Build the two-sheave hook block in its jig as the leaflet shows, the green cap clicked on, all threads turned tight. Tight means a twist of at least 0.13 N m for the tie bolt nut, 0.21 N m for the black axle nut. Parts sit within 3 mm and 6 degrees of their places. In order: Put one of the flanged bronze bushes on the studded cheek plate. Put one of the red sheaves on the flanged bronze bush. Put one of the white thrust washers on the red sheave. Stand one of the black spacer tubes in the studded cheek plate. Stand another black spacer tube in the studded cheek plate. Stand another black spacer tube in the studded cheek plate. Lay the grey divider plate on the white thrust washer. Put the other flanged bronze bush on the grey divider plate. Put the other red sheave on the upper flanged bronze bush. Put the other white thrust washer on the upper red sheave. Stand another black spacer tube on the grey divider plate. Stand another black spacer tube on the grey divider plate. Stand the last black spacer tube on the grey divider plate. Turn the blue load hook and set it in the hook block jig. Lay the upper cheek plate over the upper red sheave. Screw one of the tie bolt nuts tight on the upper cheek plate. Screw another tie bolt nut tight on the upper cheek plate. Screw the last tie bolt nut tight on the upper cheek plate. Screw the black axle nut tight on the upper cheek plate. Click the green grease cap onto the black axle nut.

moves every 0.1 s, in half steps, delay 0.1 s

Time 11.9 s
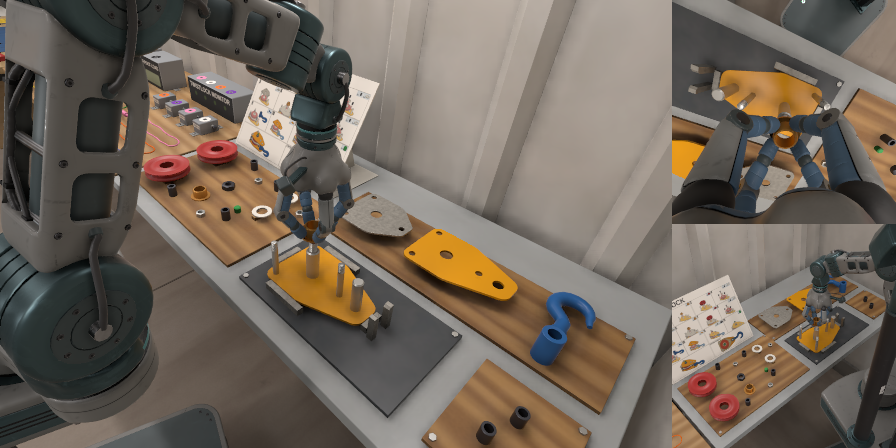C537 R494602384500600500464500593027t500479657i523500657m500525657r477500657e454507332

R498508496
R500514496
R500520498
R500534500
R500546500
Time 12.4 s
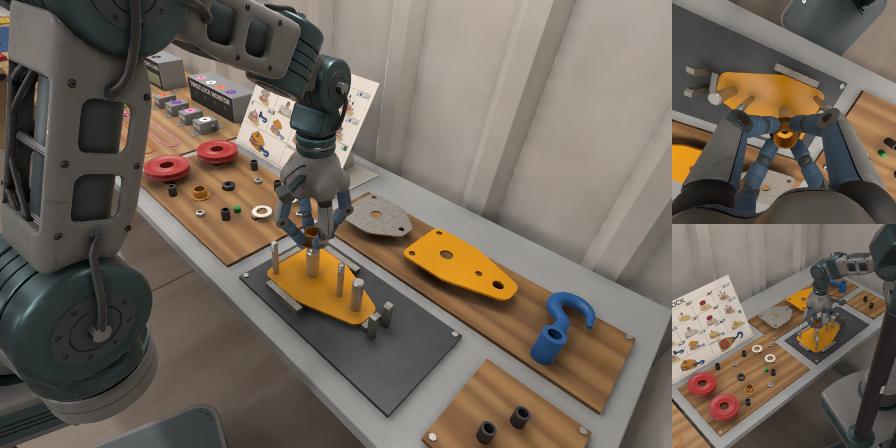C537 R494606383500600500464500593027t500479657i523500657m500525657r477500657e455507332

R500552500
R500550500
R498550500
R498550498
R500540500
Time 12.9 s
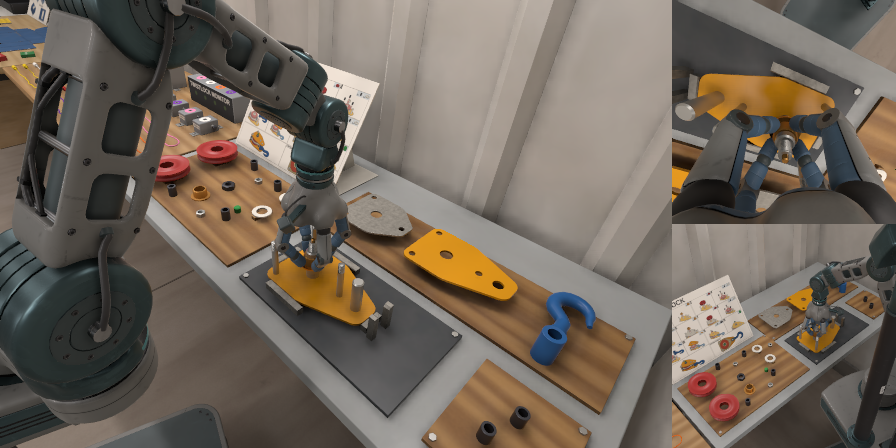C537 R493619383500600500464500593027t500479657i523500657m500525657r477500657e459510337

R500526500
R500516500
R500510500
hold
hold
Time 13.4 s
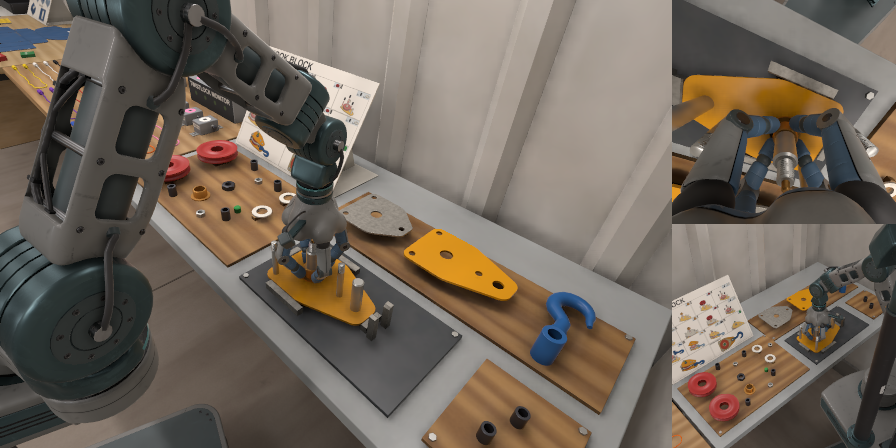C537 R493625383500600500464500593027t500479657i523500657m500525657r477500657e461513340

hold
Rt500505498i492500497m500492497r507500497
R500498500t500499500i499500500m500499500r501500500
R500496500t500498500i502500500m500502500r498500500
R500490500t500496500i504500500m500504500r496500500
R500468500t500489500i510500500m500510500r489500500
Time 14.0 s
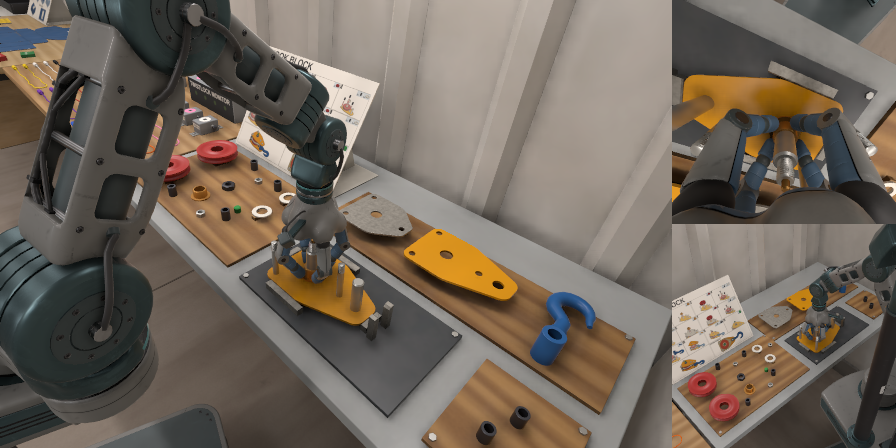C537 R493625383500600500464500593031t500477657i525500658m500527658r475500657e461512340

R500442500t500476500i522500500m500522500r478500500
R500420500t500471500i531500500m500530499r469500500
R496410506t500465500i537500500m500536500r463500500
R484420528t500474500
R467438556m500515499
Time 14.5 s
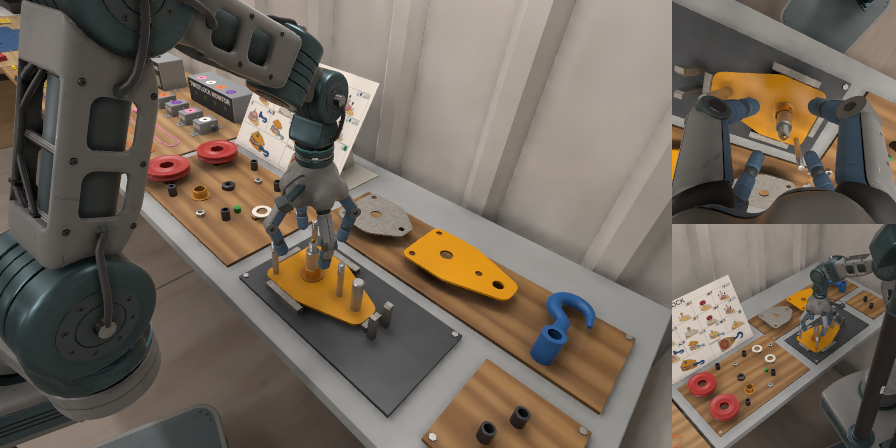C537 R493607384500600500464500593104t500439658i561500658m500562658r439500658e456508334

R449458583i507500499m500506499
R439472601
R435484607t500499500
R435492609
R433498609e495520574
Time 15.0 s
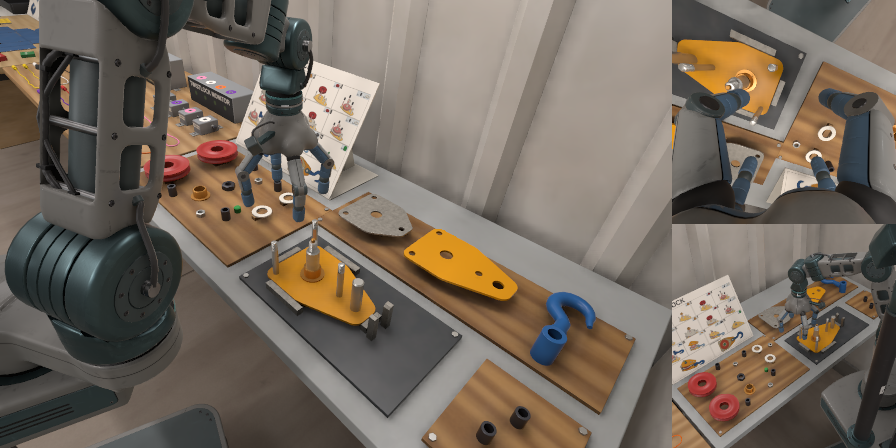C537 R478598408500600499464501593123t500429658i572500657m500571657r429500658e453507344

R433500609
R433504609
R434506611
R435508609
R435510607
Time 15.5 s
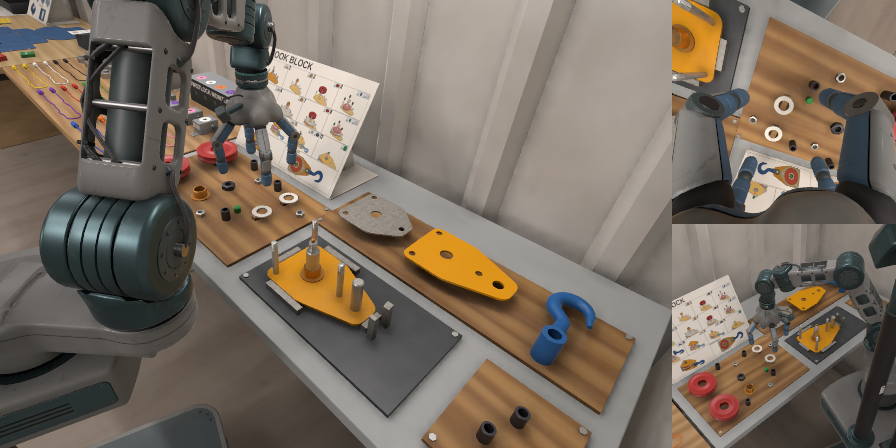C537 R461598437500600499464501593123t500429658i572500657m500571657r429500658e451513367

R435512607
R435514609e473544594
R435514609
R435516607
R433520607
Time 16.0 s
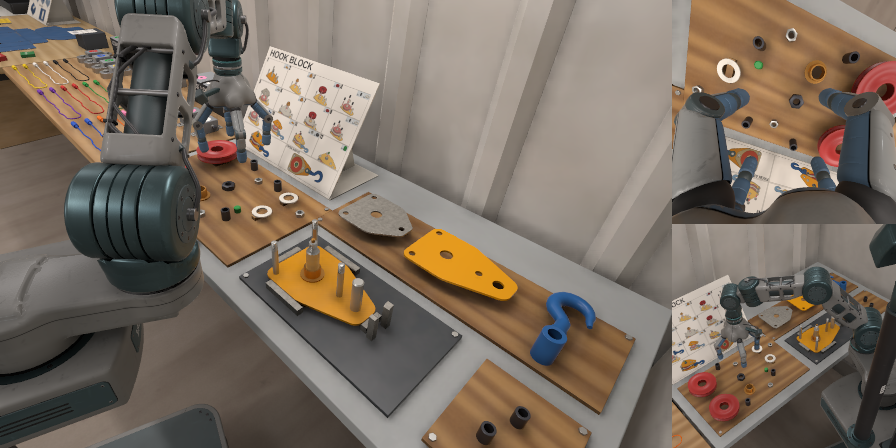C537 R443602466500600499464501593123t500429658i572500657m500571657r429500658e444523393

R433522607
R435524607
R439526603
R451530581
R465528558
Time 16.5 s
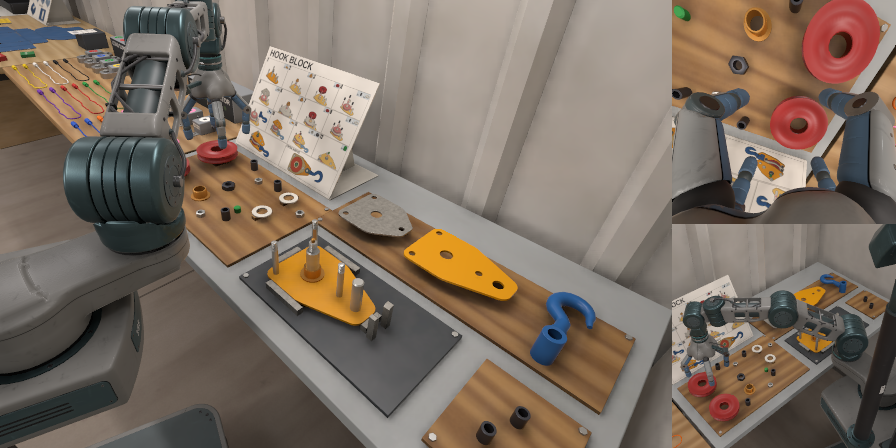C537 R426608493500600499464501593123t500429658i572500657m500571657r429500658e431537420

R486516530
hold
R502500500
hold
R500502500
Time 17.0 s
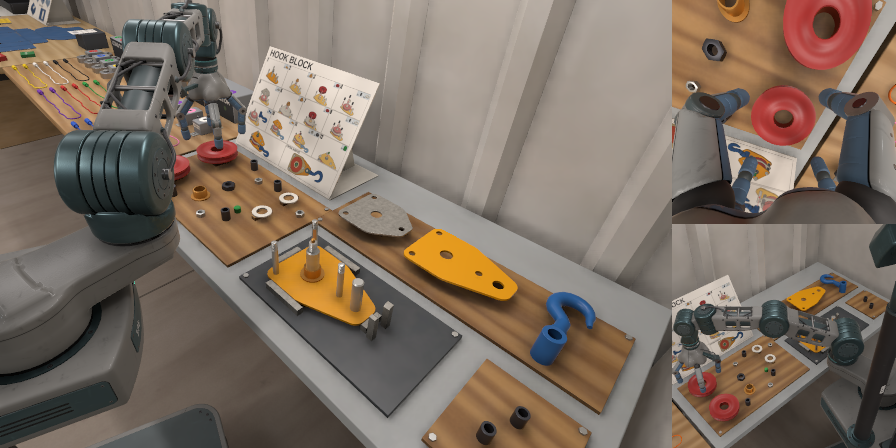C537 R423611499500600499464500593123t500429658i572500657m500571657r429500658e426543427

R500510496502498500500
R500522494
R502534496e506516496
R500544498
R500546500
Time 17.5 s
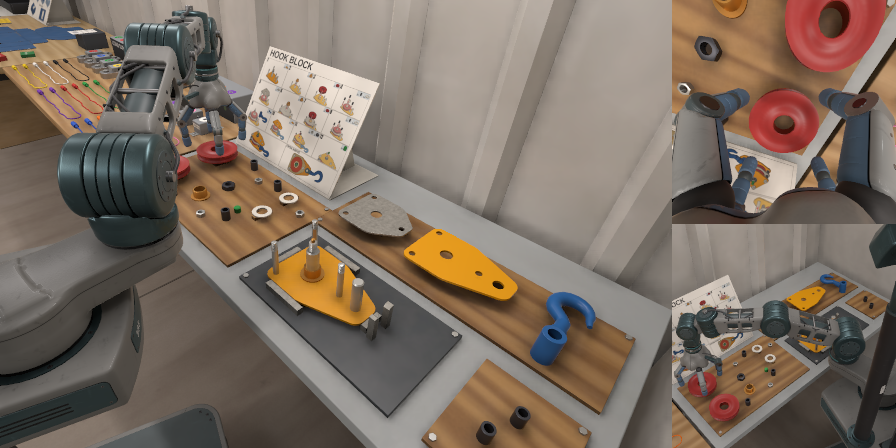C537 R423617498500600500463500593123t500429658i572500657m500571657r429500658e427545426

R500538500
R500528500
R500516500
R500506500
R500502498
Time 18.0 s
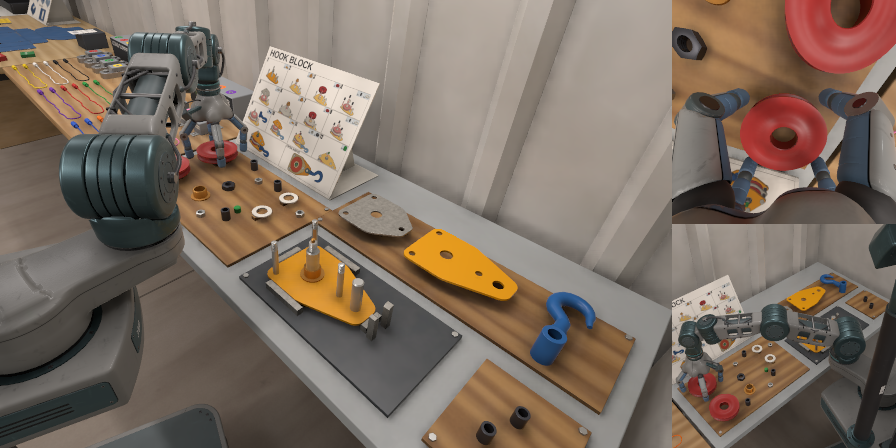C537 R423625498500600500463500593123t500429658i572500657m500571657r429500658e427548427

hold
hold
Rt500504500i495500500m500495500r505500500
hold
Rt500504500i495500500m500495500
Rt500504500i495500500m500495500r505500500
